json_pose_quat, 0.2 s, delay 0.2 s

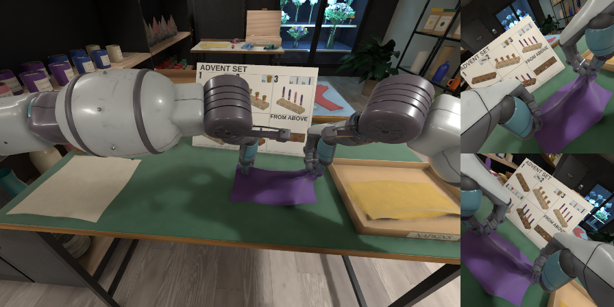R 695 -192 84, 1 1 -100, 98 18 1, 0, tips 21 53 151, 30 68 154, 6 65 152. L 688 -7 79, 0 0 -100, -98 17 0, 0, tips 22 -52 151, 30 -70 154, 7 -67 152. Base. Head 4 37. Camera 264 6 445, 80 6 -60, 7 -100 0
{"right": {"position": [0.695, -0.192, 0.084], "rotation": [0.001, 0.641, 0.768, 0.004], "gripper": 0.000, "thumb": [0.021, 0.053, 0.151], "index": [0.030, 0.068, 0.154], "middle": [0.006, 0.065, 0.152]}, "left": {"position": [0.688, -0.007, 0.079], "rotation": [0.001, -0.643, 0.766, 0.003], "gripper": 0.000, "thumb": [0.022, -0.052, 0.151], "index": [0.030, -0.070, 0.154], "middle": [0.007, -0.067, 0.152]}, "base": [0.000, 0.000, 0.000], "head": [0.069, 0.647]}

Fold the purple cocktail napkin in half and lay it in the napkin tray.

{"right": {"position": [0.695, -0.196, 0.133], "rotation": [0.015, 0.640, 0.768, 0.014], "thumb": [0.024, 0.071, 0.143], "index": [0.030, 0.053, 0.148], "middle": [0.006, 0.062, 0.150]}, "left": {"position": [0.690, -0.014, 0.127], "rotation": [0.011, -0.643, 0.766, -0.005], "thumb": [0.024, -0.070, 0.144], "index": [0.029, -0.054, 0.148], "middle": [0.006, -0.064, 0.151]}, "head": [0.070, 0.646]}
